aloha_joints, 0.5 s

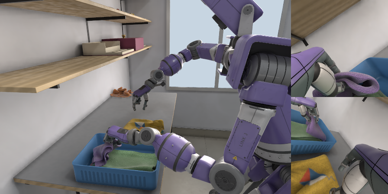R joints 123 65 -126 101 102 -18 -16, 529 -245 158, 11 10 -99, 75 64 14, 28, tips 15 17 124, 15 76 125, 6 44 74, -10 40 66. L joints 33 12 -24 100 -17 -31 33, 595 77 117, 63 -11 -77, -75 13 -64, 0, tips 14 -37 123, 17 -56 125, 6 -45 63, -10 -43 56. Torso joints 454. Base. Camera 270 745 569, 21 -93 -32, -98 -21 -3
[0.573, 0.210, -0.422, 1.740, -0.305, -0.536, 0.569, 0.00, 0.014, -0.037, 0.123, 0.017, -0.056, 0.125, 0.006, -0.045, 0.063, -0.010, -0.043, 0.056, 2.147, 1.130, -2.194, 1.761, 1.773, -0.315, -0.272, 0.29, 0.015, 0.017, 0.124, 0.015, 0.076, 0.125, 0.006, 0.044, 0.074, -0.010, 0.040, 0.066, 0.454, 0.000, 0.000, 0.000]

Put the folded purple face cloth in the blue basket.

[0.520, 0.212, -0.424, 1.750, -0.310, -0.544, 0.567, 0.00, 0.018, -0.055, 0.116, 0.020, -0.037, 0.116, 0.006, -0.044, 0.063, -0.010, -0.043, 0.055, 2.147, 1.130, -2.195, 1.761, 1.772, -0.315, -0.271, 0.29, 0.015, 0.018, 0.124, 0.015, 0.076, 0.125, 0.006, 0.044, 0.074, -0.010, 0.040, 0.066, 0.454, 0.000, 0.000, 0.000]
